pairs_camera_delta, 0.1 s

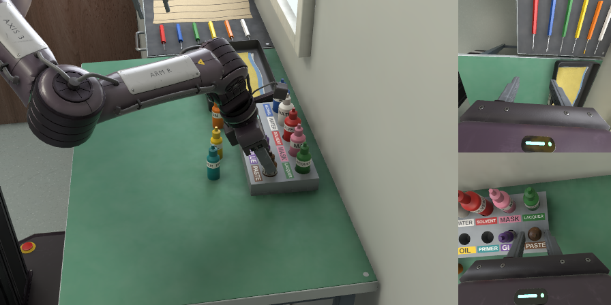R 77 14 1184, 42 68 60, 13 61 -78, 38. L -198 -374 1543, 21 76 62, 97 -25 -3, 60. Base. Camera 1610, -1 -79 -62

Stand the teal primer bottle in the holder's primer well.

R: position x=-4 y=-11 z=-9 | L: position x=+0 y=+0 z=+0 | base forward=+0 left=+0 turn_left=+0.0
